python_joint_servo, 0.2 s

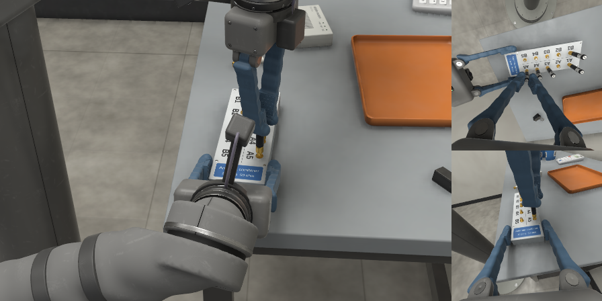R joints 20 23 -24 102 -121 109 -103, 404 -22 24, -28 86 -42, 95 31 0, 69. L joints 91 22 -95 113 -123 103 58, 415 17 84, 0 0 -100, 2 100 0, 8. Camera 694 -627 604, -35 69 -63, 90 45 -1
right.servo_j([0.342, 0.407, -0.415, 1.778, -2.116, 1.898, -1.800])
right.gripper.move(0.069)
left.servo_j([1.596, 0.383, -1.662, 1.981, -2.145, 1.794, 1.020])
left.gripper.move(0.008)

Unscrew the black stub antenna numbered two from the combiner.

right.servo_j([0.344, 0.408, -0.417, 1.779, -2.117, 1.899, -1.800])
right.gripper.move(0.059)
left.servo_j([1.526, 0.385, -1.588, 1.979, -2.232, 1.894, 1.598])
left.gripper.move(0.000)
